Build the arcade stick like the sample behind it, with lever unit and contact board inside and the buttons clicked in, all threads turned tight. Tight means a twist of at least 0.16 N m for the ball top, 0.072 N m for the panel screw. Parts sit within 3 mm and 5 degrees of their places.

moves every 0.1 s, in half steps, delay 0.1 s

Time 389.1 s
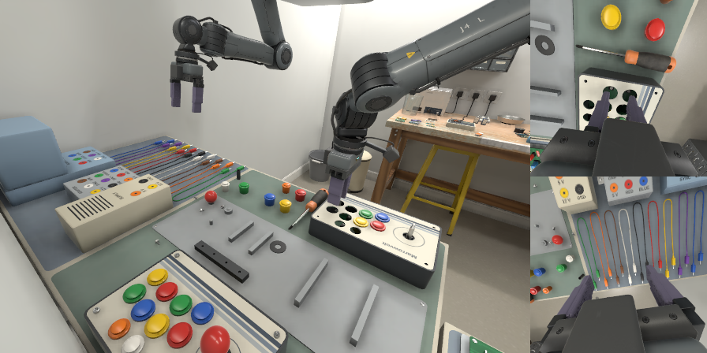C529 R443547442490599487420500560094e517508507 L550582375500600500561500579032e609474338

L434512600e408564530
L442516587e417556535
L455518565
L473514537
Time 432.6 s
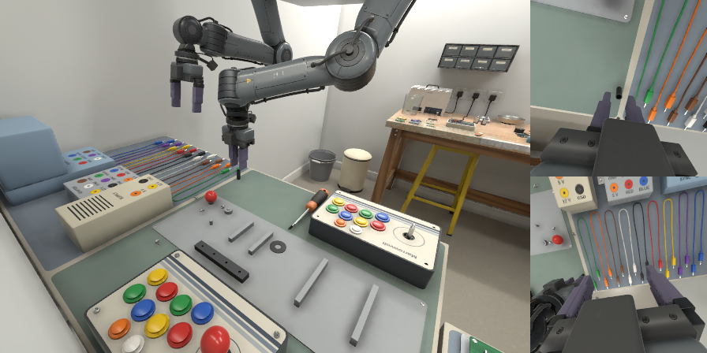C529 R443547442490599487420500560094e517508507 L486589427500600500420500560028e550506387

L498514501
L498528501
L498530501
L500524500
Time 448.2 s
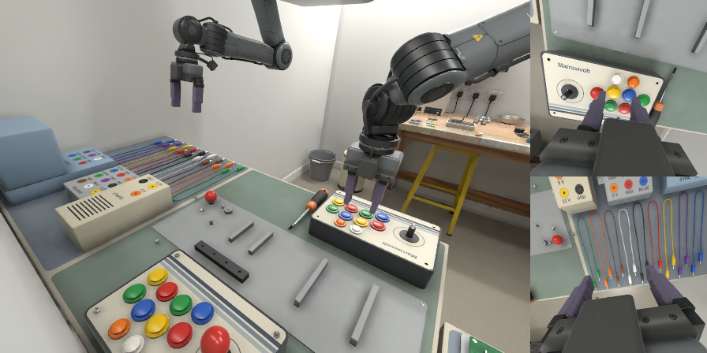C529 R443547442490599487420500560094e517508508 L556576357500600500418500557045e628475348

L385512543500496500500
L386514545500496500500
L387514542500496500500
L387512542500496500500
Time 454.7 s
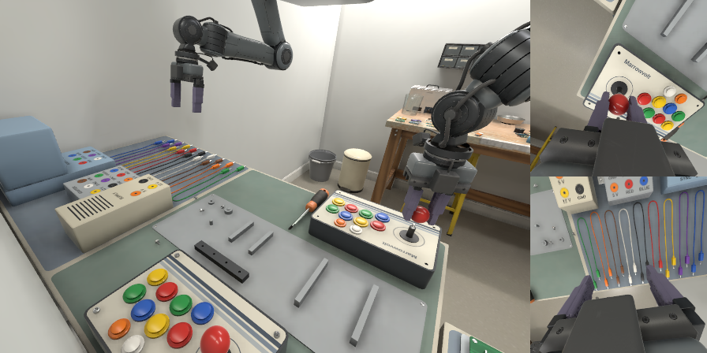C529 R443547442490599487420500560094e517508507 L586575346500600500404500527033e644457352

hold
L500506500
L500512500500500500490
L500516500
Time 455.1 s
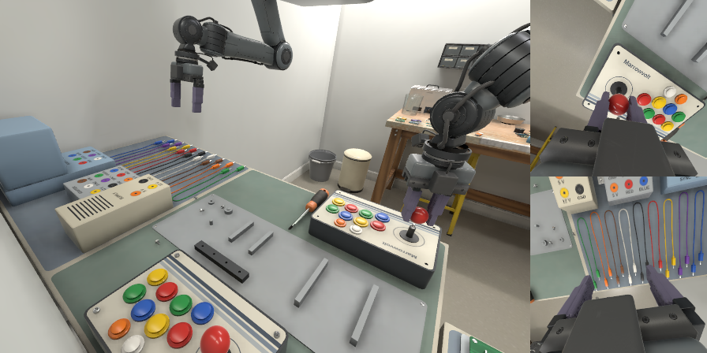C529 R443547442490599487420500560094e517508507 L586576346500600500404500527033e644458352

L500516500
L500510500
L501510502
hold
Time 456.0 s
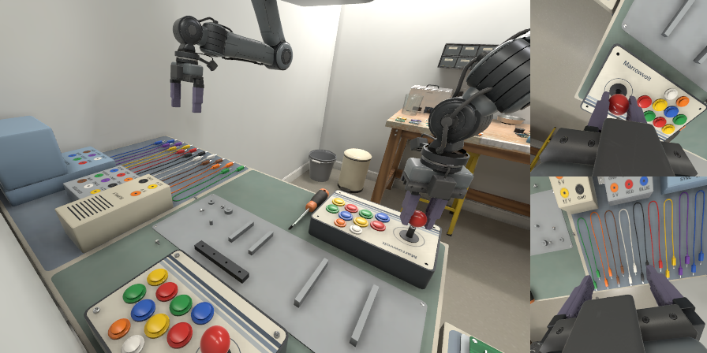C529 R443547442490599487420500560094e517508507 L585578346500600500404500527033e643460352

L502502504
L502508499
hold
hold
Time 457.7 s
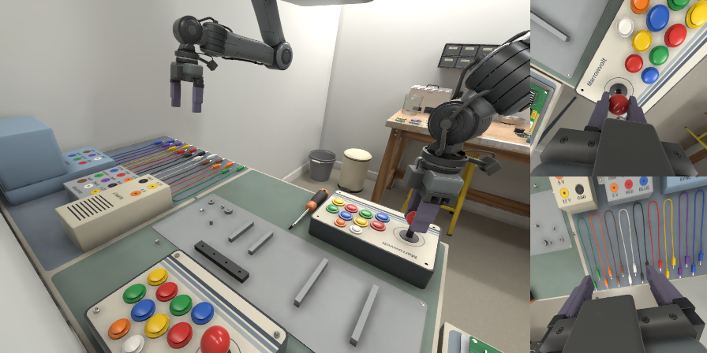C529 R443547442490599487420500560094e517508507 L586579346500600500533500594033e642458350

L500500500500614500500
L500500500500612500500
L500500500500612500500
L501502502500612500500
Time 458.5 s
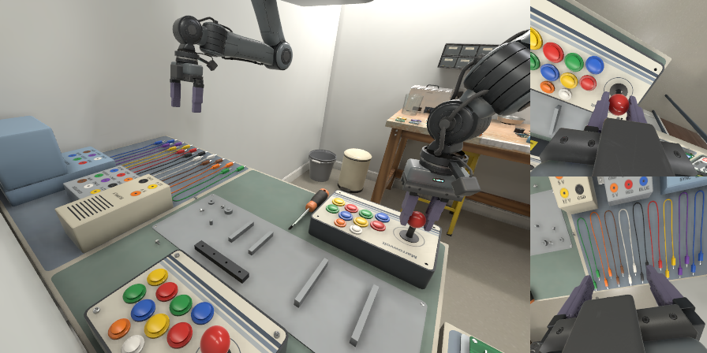C529 R443547442490599487420500560094e517508507 L586579346500600500589500454033e641457349

L501502502500612500500
L501500502500614500500
L501502502500614500500
L500502500500612500500
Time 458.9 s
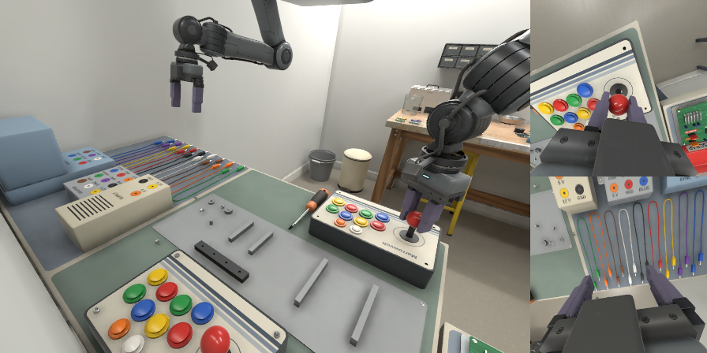C529 R443547442490599487420500560094e517508507 L586579347500600500523500403033e640456348

L502502499500612500500
L502500499500606500500
L502500499500566500500
hold
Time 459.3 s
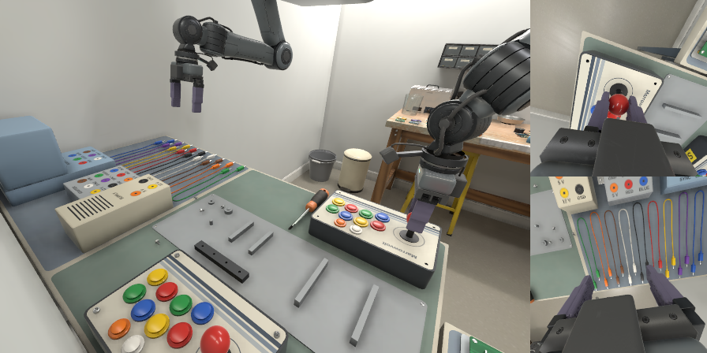C529 R443547442490599487420500560094e517508507 L586579347500600500443500418033e640456347

hold
hold
L500502500500502500510
L500502500500502500508
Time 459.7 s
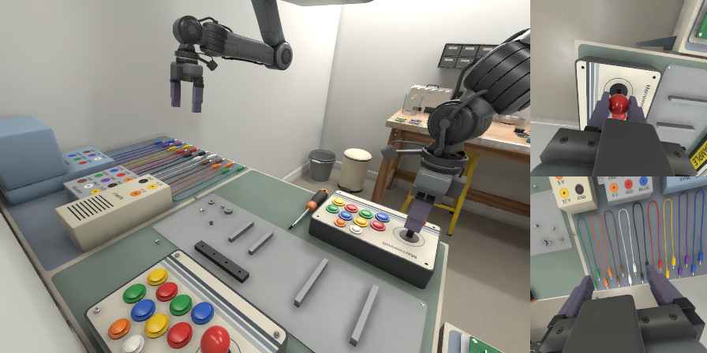C529 R443547442490599487420500560094e517508507 L586579347499600500436500423033e640456347

hold
hold
hold
hold
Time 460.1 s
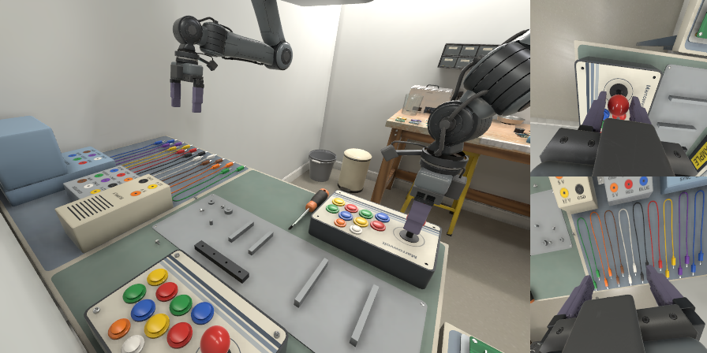C529 R443547442490599487420500560094e517508507 L586579347500600500435500424041e640456347

L500500500500474500500
L500498500500428500500
L500500500500398500500
L500500500500388500500
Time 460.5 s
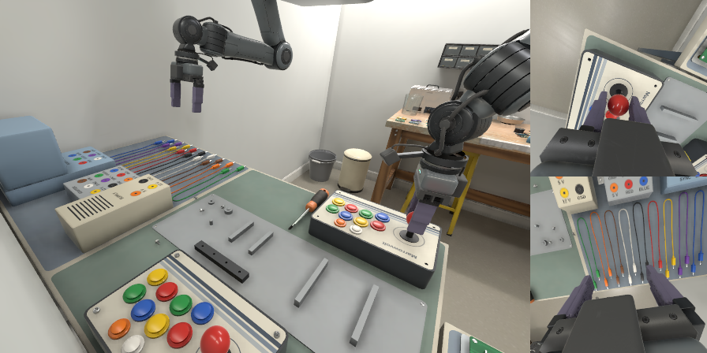C529 R443547442490599487420500560094e517508507 L586579347500600500466500406041e640456347

L500500500500386500500
L500500500500386500500
L500500500500386500500e499498498
L500500500500386500500
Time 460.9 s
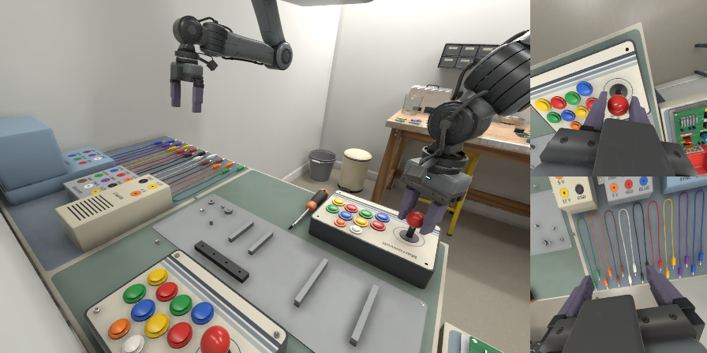C529 R443547442490599487420500560094e517508507 L586579347500600500549500413041e641457348

L499500498500388500500
L501500502502386499500
L501500502500386500500
L500500500500386500500
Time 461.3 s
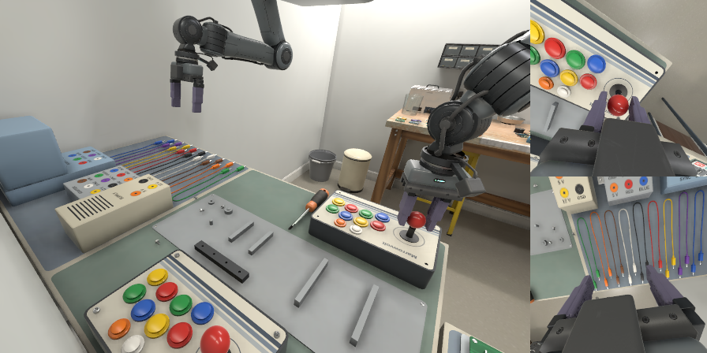C529 R443547442490599487420500560094e517508507 L586579347500600500598500481041e641457348

L500500500500386500500
L500500500500388500500
L500500500500388500500
L500500500500386500500
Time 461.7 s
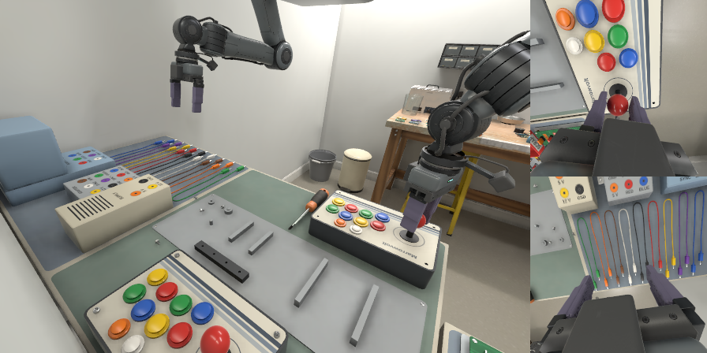C529 R443547442490599487420500560094e517508507 L586579347500600500579500562041e642458350

L500500500500386500500
L500500500500388500500
L500500500500388500500
L499500498500386500500e499500498
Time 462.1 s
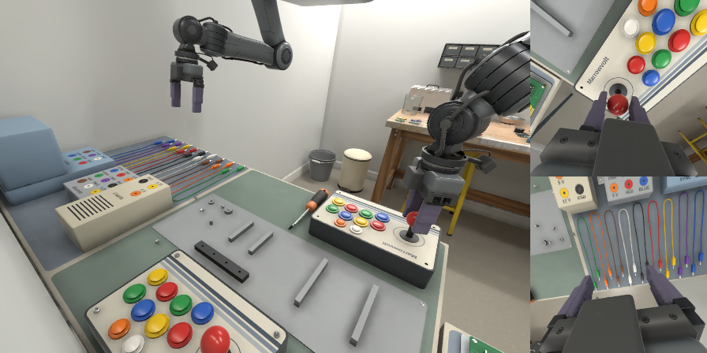C529 R443547442490599487420500560094e517508507 L586579347500600500505500600041e642459351

L500500500500386500500
L499500498500386500500
L501500502502386499500
L500500500500388500500
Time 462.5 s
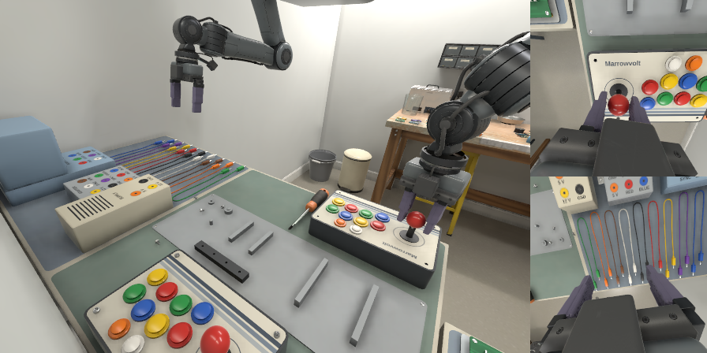C529 R443547442490599487420500560094e517508507 L586579347500600500427500568041e642459351

L500500500500412500488
L500500500500458500500
hold
hold
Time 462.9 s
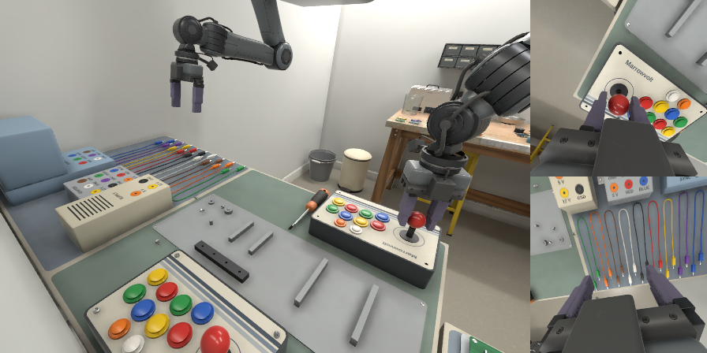C529 R443547442490599487420500560094e517508507 L586579346500600500403500524041e643460352

hold
hold
L500500500501524502500
L500500500501566502493
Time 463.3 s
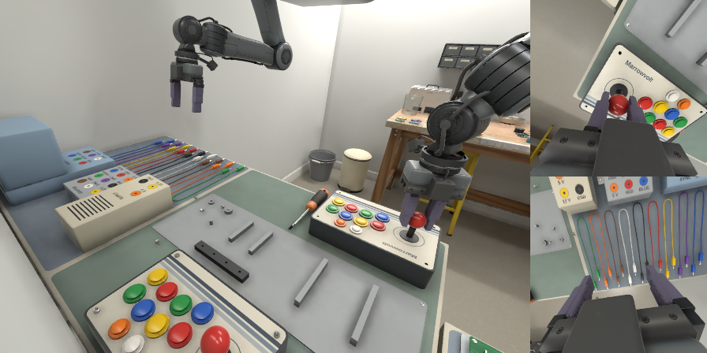C529 R443547442490599487420500560094e517508507 L586579346500600500404500526033e643460352

L498500501500596500500
L498500501500604500504
L501500502500606500500
L501500502500606500500
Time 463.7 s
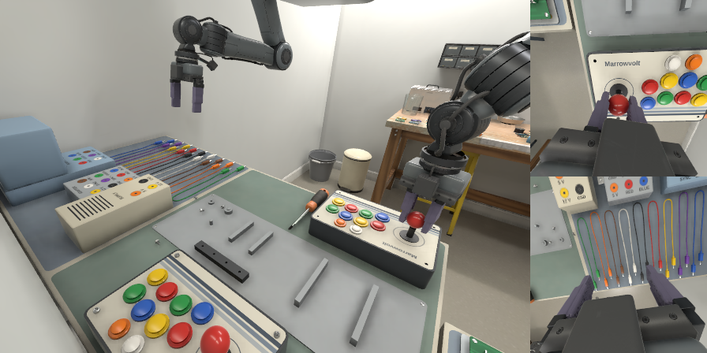C529 R443547442490599487420500560094e517508507 L586579346500600500444500583033e643460351

L501500502500606500500
L500500500502606499500
L500500500502606499500e490494489
L501500502500606500500
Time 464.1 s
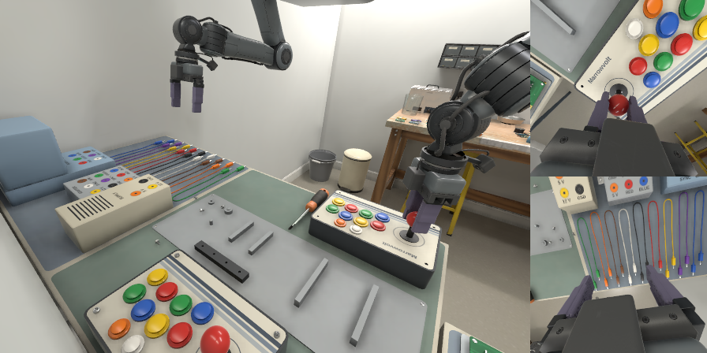C529 R443547442490599487420500560094e517508507 L586579346500600500521500598033e642459351

L501500502500606500500
L501500502502606499500
L500500500502606499500
L501500502500606500500
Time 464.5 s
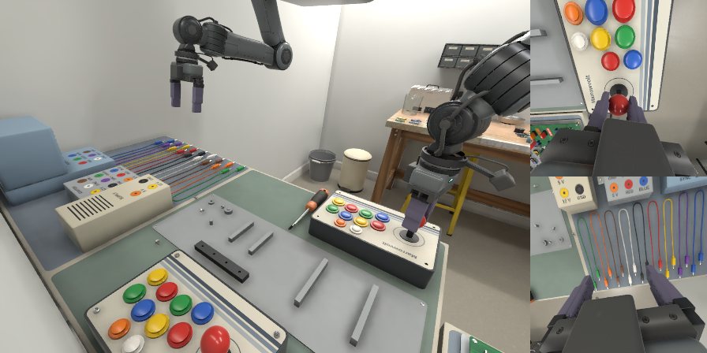C529 R443547442490599487420500560094e517508507 L586579346500600500585500553033e641458349

L501500502500606500500
L500500500499606498500
L502500499499606498500
L502500499500606500500
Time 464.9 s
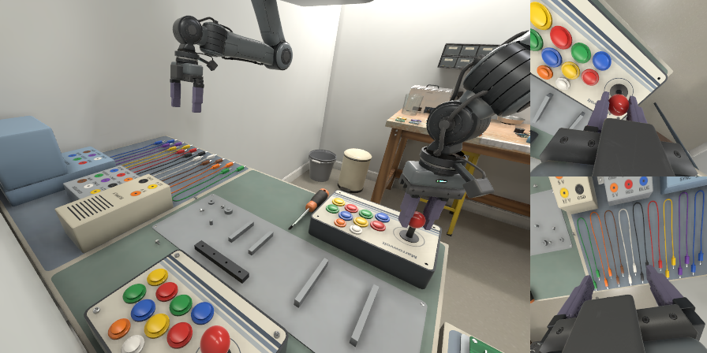C529 R443547442490599487420500560094e517508507 L586579347500600500597500475033e641458349

L502500499500606500500
L502500499500606500500
L500500500500606500500
L500500500499606498500
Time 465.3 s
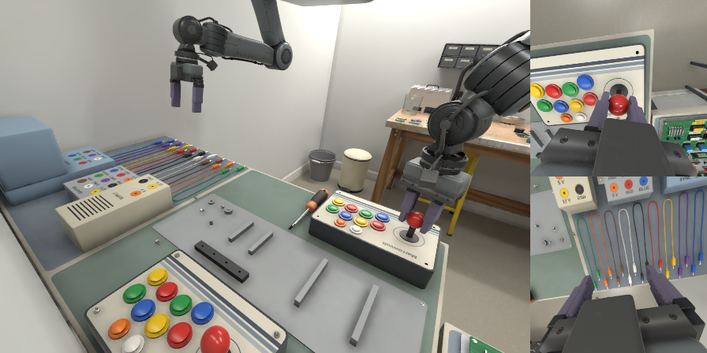C529 R443547442490599487420500560094e517508507 L586579347500600500549501413033e640457348

L500500500498606501500
L500500500500606500500
L500500500500606500500e494494492
L500500500500606500500
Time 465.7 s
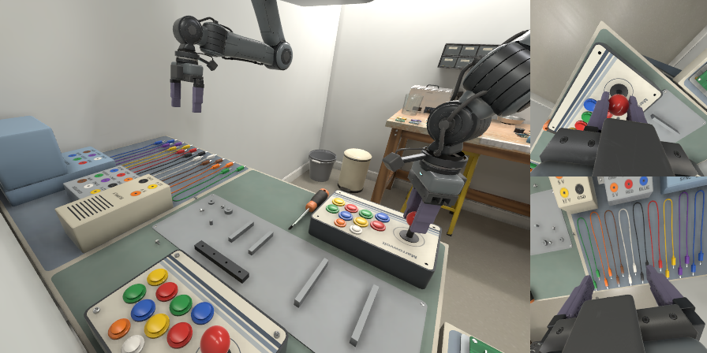C529 R443547442490599487420500560094e517508507 L586579347500600500471500404033e640457348

L500500500500582500500
L500500500500540500500
hold
hold
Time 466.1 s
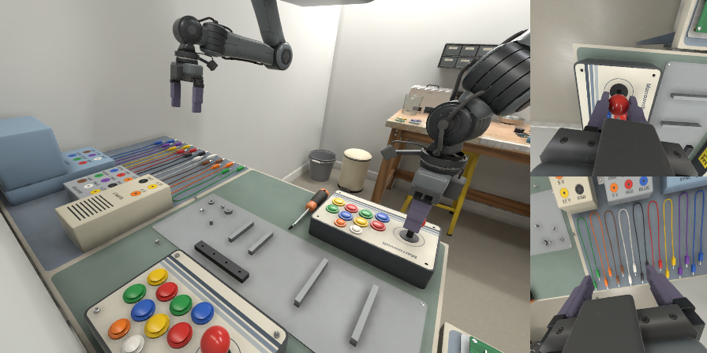C529 R443547442490599487420500560094e517508507 L586579347500600500430500428033e639456346

L500500500500500500510
L500500500500500500508
hold
hold
L500500500500492500500
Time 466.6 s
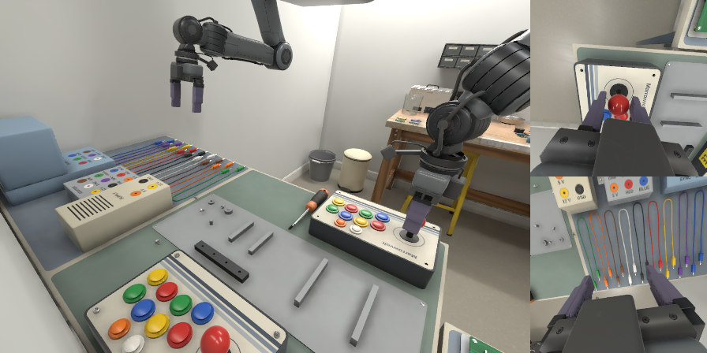C529 R443547442490599487420500560094e517508507 L586579347500600500430500428041e639456346

L500500500500452500500
L500500500500408500500
L500500500500388500500
L500500500500386500500
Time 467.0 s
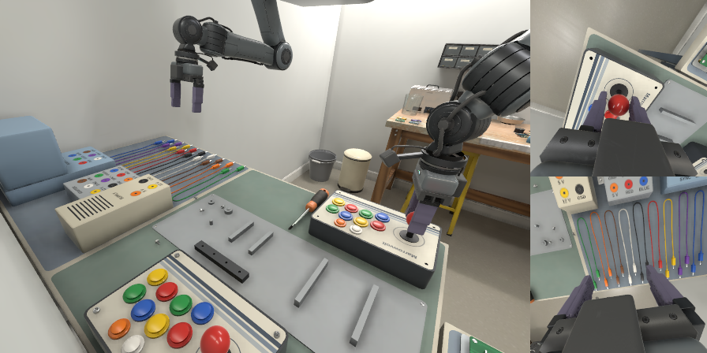C529 R443547442490599487420500560094e517508507 L586579347500600500470500404041e639456347

L500500500500386500500
L500500500500386500500
L500500500500384500500
L500500500500384500500
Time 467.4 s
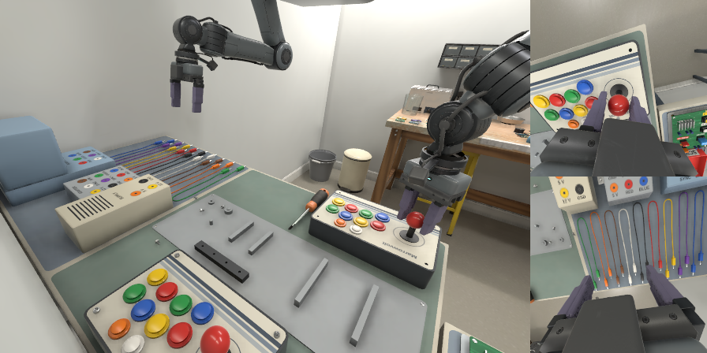C529 R443547442490599487420500560094e517508507 L586579347500600500554500416041e640457348

L500500500499386498500
L502500499499386498500
L500500500500386500500e500498500
L500500500500386500500
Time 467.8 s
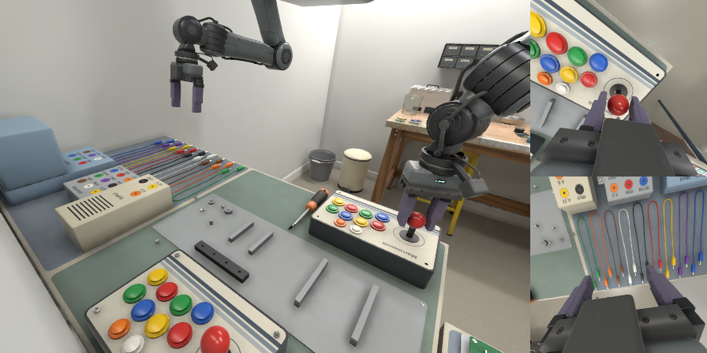C529 R443547442490599487420500560094e517508507 L586580347500600500599500487041e641458349

L499500498500386500500
L501502502500384500500
L500500500500384500500
L498500501500386500500
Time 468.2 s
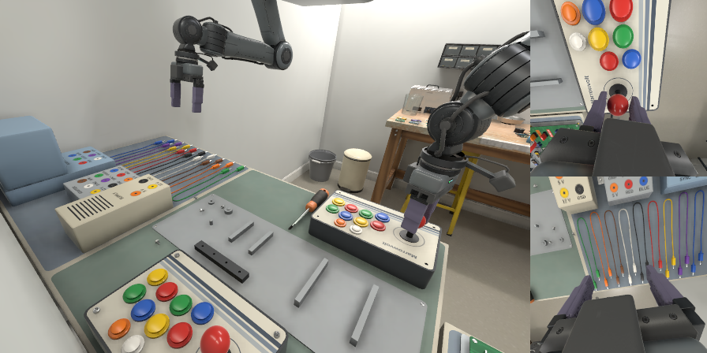C529 R443547442490599487420500560094e517508507 L586580347500600500573500568041e641458349

L500500500500386500500
L500500500500386500500
L500500500500386500500
L500500500500386500500
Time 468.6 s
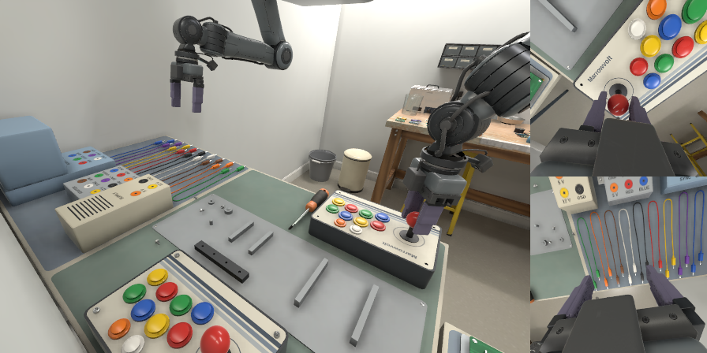C529 R443547442490599487420500560094e517508507 L586580347500600500495500600041e642459351

L500500500500386500500e499500498
L500500500500384500500
L499498498500384500500
L501500502502394499487
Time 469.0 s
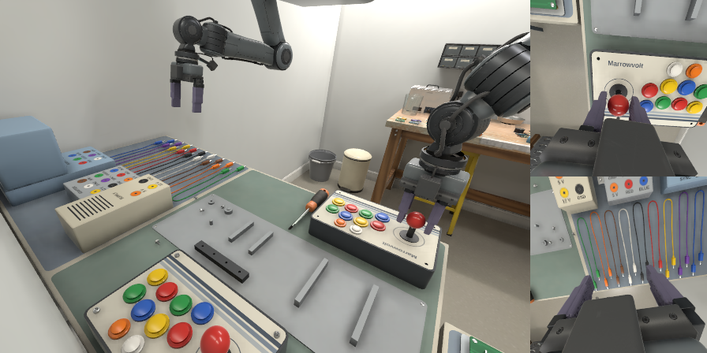C529 R443547442490599487420500560094e517508507 L586579346500600500420500560041e642460351

L501500502500434500500
hold
hold
hold
